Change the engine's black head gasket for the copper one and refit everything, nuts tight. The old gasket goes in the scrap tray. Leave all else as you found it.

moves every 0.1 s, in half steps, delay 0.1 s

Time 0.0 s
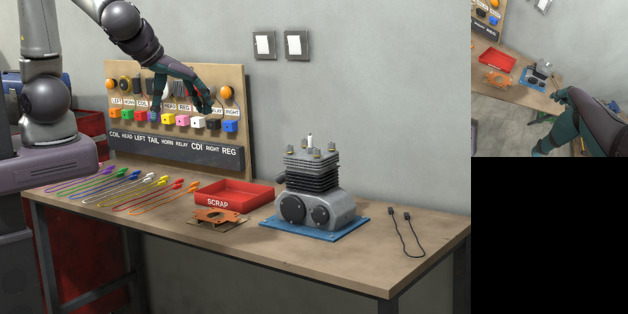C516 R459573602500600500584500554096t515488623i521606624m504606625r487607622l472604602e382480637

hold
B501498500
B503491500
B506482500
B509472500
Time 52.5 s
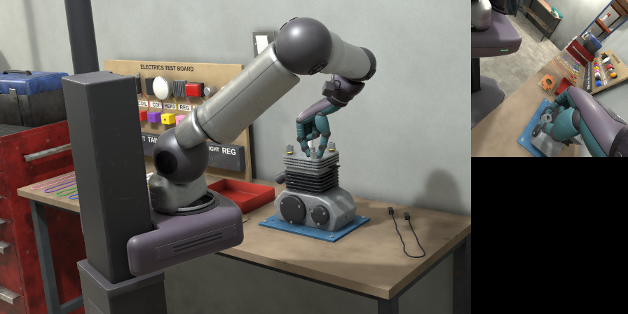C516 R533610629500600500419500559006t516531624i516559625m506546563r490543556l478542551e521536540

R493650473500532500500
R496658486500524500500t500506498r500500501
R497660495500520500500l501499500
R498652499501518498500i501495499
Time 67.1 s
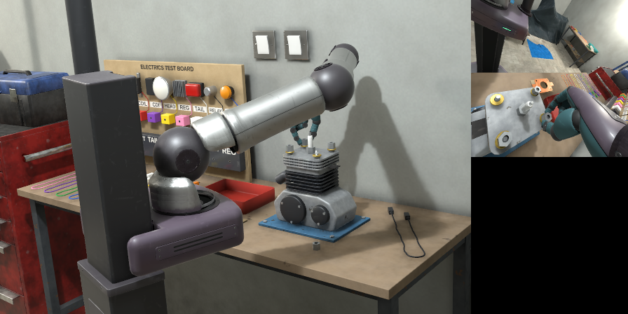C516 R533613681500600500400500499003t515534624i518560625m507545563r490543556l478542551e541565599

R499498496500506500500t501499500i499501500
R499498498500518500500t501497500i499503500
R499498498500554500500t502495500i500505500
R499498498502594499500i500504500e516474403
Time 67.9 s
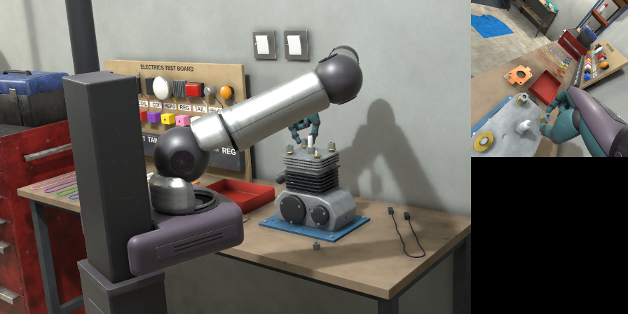C516 R533613681501600499422501563013t516527624i516566625m507544566r490542558l478541553e542558582

R499500496502644501500m500500505
R499500496502640499500m500501504r500500503l501498504
R499500498502630499500m500500502r500500502
R499500498502618499500m500500502r500500502l501499503
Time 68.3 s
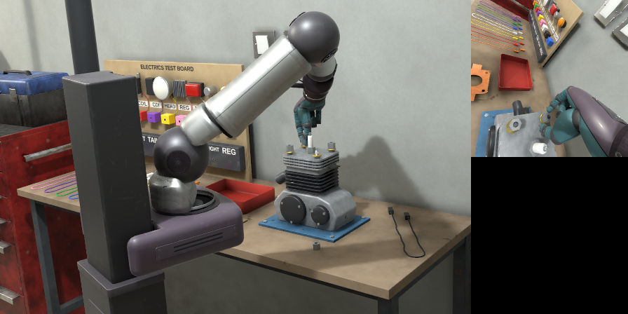C516 R533613680500600498488502599015t516526624i516567625m507543573r490541564l478539557e530536571

R501498498501608498500
R501494496501600498500e332408592
R501490498503596497500e353438585
R501490498503594497500e381464573
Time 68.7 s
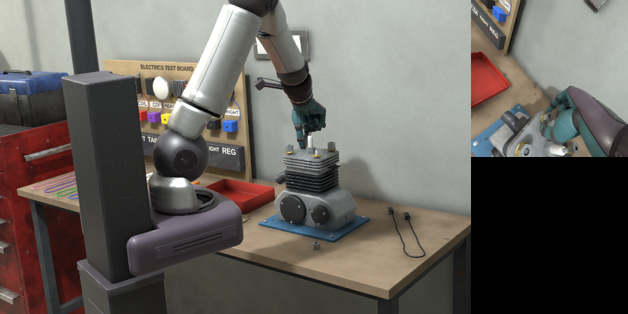C516 R532614680499600498546502589015t516526624i516567625m507543574r490541566l479539559e502513584

R501492498501602498500e404480573
R501492498501612498500e428496573
R501492498499624496500e451508579
R501494498499634496500e468522589
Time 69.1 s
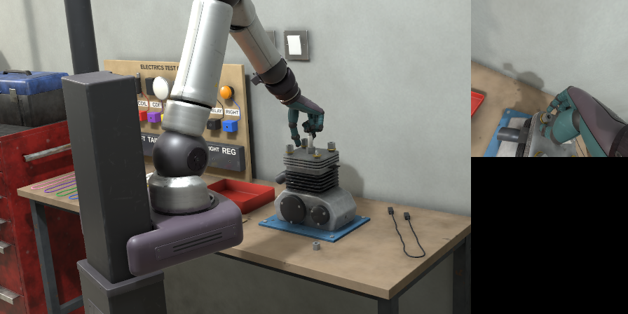C516 R533613680498600500586502551015t516526624i516567625m507543574r490541566l479539559e486509596

R499498498499640496500
R498498499497642497500
R497500497498644499500
R495500497498644499500
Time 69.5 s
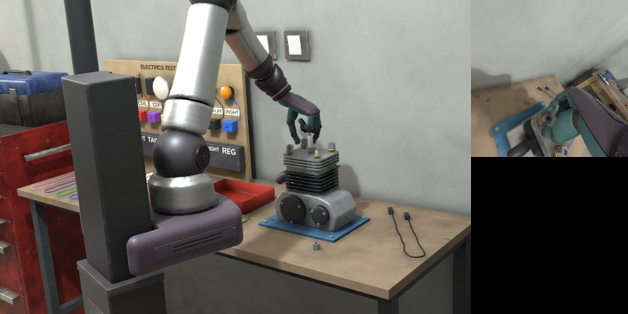C516 R533613681500600501597501478015t516526624i516567625m507543574r490541566l479539559e482513610

R495500495498644501500
R493500498496644501500t499501500i499501500
R495500497496616501500t499504500i499497500e537570569
R495502497497574503500
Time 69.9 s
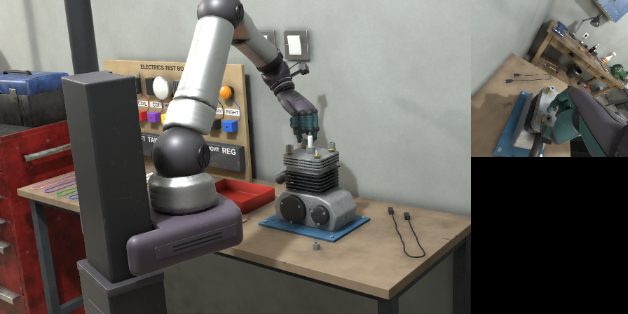C516 R533612680501600501553501415014t515526624i515568625m507543574r490541566l479539559e485523625

R497500497499530502500t500504500i500496500
R497500495501502502500t500504500i500496500
R499498496500464500500t500504500i500496500
R499500496500422500500t500501500i500498500
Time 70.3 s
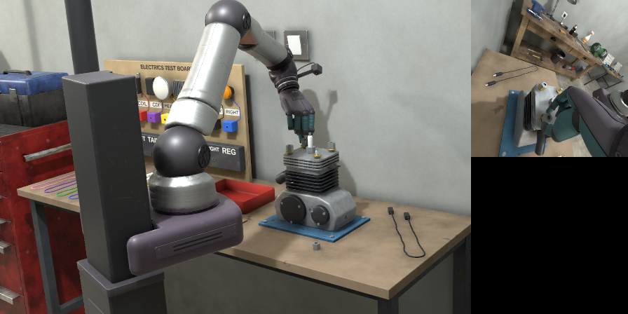C516 R533613680500600500535500406007t515531624i515563625m507543574r490541566l479539559e488529630

R499498498500386500500t501504499i501496499m499500499
R499498496500366500500t501510497i501491497m500500497r500500497l500501498
R499496496500358500500t502517494i503485494l501500497
R499496496500356500500t501518494i503484494m500500497r500500497l501501497
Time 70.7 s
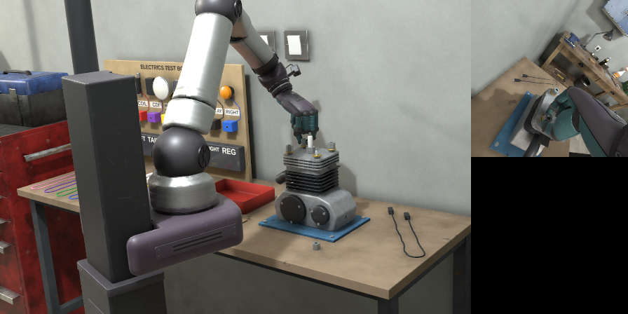C516 R533613680500600500581501441004t516532624i516560625m506543572r490541564l479539558e484521622

R499496496499356498500t501519493i503483494m500500497r500500497l501501498e493446396
R499496496499356498500i502484494m500500497r500500497l500500498
R499496496502362499500m500500497r500500497l500500498
R499496496502370499500m500500497r500500497l500500498
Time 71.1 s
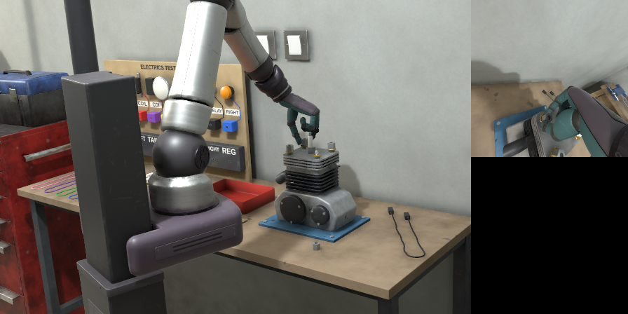C516 R533613681499600499599501515003t516533624i516560624m507543569r490541561l479540555e482512606

R499498496502380499500
R499498496502392499500m500500497r500501497l500501498
R501498498502402499500
R501498498502406499500t500517494i503482493m500501497l500501498e624534415
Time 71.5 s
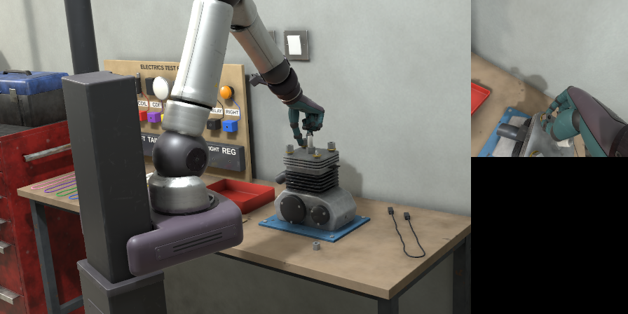C516 R532613680500600499569501572003t516534623i516561625m507543565r490541557l479541553e486509594

R501498498502404501500r499501499
R501498498502396501500
R501496498503386503500
R503494497503374503500
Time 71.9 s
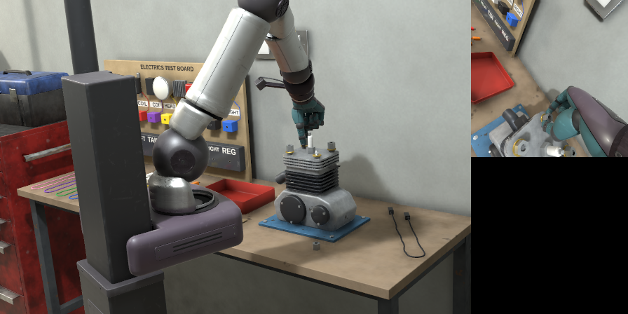C516 R532613681501600498522502597003t515534624i516560624m507544563r490542556l478541551e507516581

R503494497503366503500
R504494499503360503500
R502496499503356503500
R502496499501354504500e563638597
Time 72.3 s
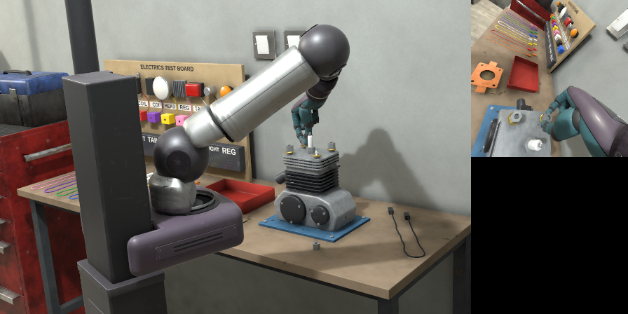C516 R533613680502600499452502588004t516533624i516560624m507544563r490542556l478541551e534542572

R499496498501354504500
R499496498501354504500
R499496498499372504500
R499496498499412502500
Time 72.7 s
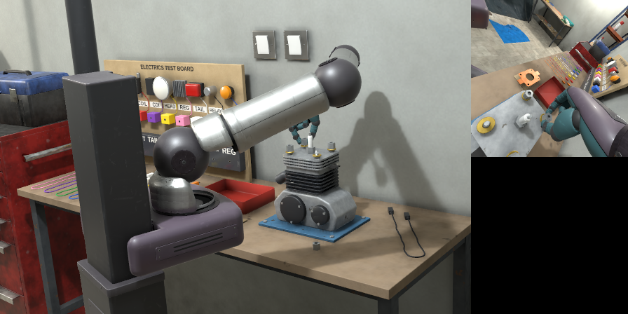C516 R533613680501600501404501527004t516534624i516560624m507544563r490542556l478541551e542561587

R499496498499454502500
hold
hold
hold
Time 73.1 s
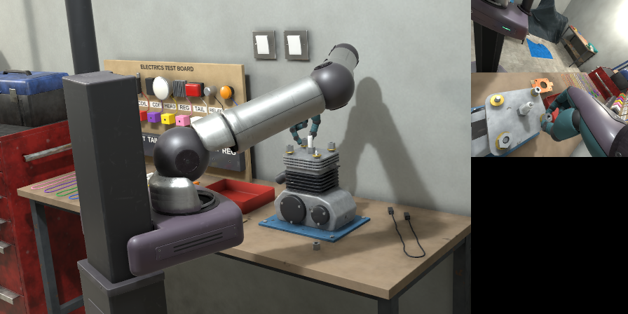C516 R533613680500600500400500499004t516534624i516560624m507544563r490542556l478541551e541564598

Rt500515495i503486495r500501500
R499496498500504500500t500506498i501494498
R499496498500518500500t500499500i500501500r500499500e507504486
R499498498500540500500t500497500i499503500r500499500
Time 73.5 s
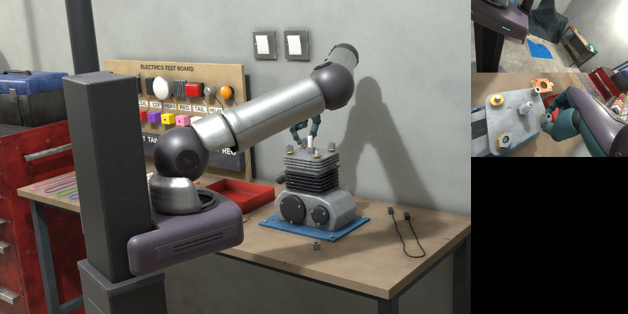C516 R533613680500600500400500500005t516533624i516561625m507544563r490543556l478541551e541564599

R499498498500578500500t500496500i500504500
R499498498500612500500i500503500
R501498496500636500500t500497500m500500501r500500501l500500501e496436369
R501496496501648502500t499497500i499502500m500499505r500500503l500500503
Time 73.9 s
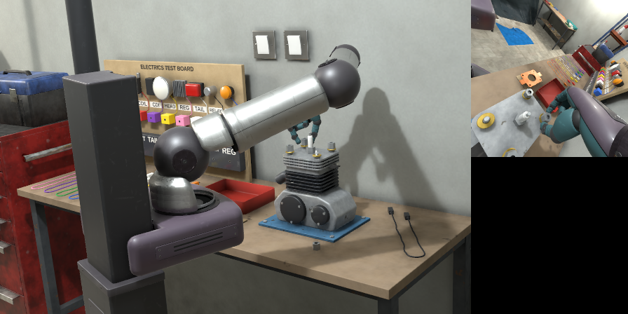C516 R533613681501600500409501541011t516529624i516565625m507544563r490542556l478541551e542562589

R499498496502652501500m500500506r500499504l500499503
R499498496502654501500i499502501m500499504r500499507l501498505
R497502497502648499500m500498504l501499504
R499502496502642499500m500499504r500500504l500500503
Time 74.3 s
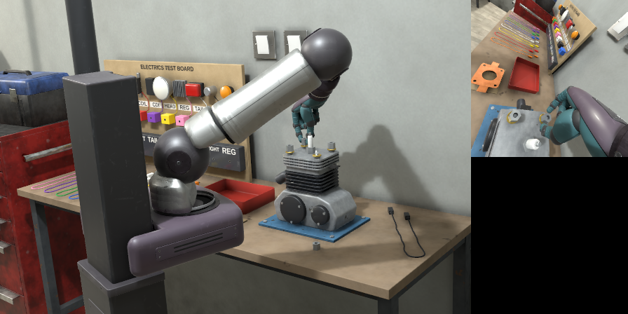C516 R533612681500600498468502595014t515526624i515567625m507543569r490540562l478540556e535544572

R499502496502628499500r500500502l500500502
R501498496504614499500r500500502
R503492495503602497500m499501502e331406590
R503490497503596497500l501500501e357440584
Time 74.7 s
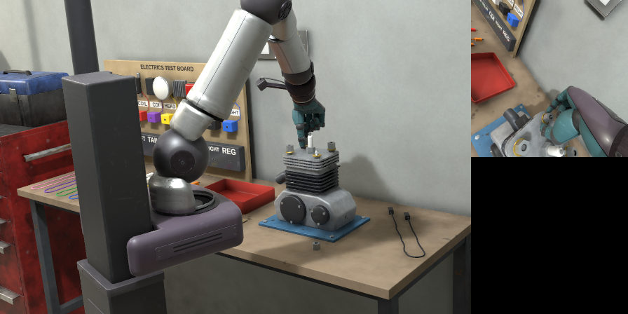C516 R532614680499600498536502593014t515526624i515568626m507543572r490540566l478539559e509517580

R503490497501596498500e384464576
R501492498501598498500m500501501e409482570
R501492498501606498500
R501492498501622496500
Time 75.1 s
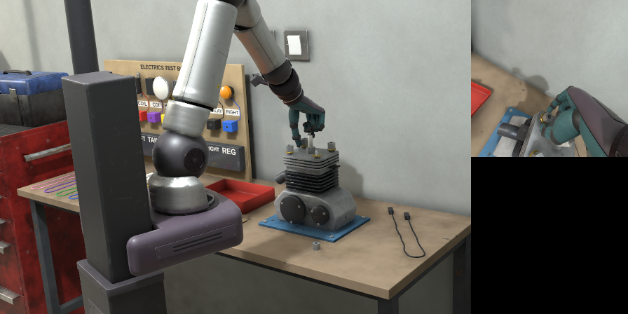C516 R533613680498600499578502563014t515526624i515568626m506543574r490540566l479539559e489509593

R501494498499636496500
R501496498497648497500
R499498498497652497500
R497498497498654499500
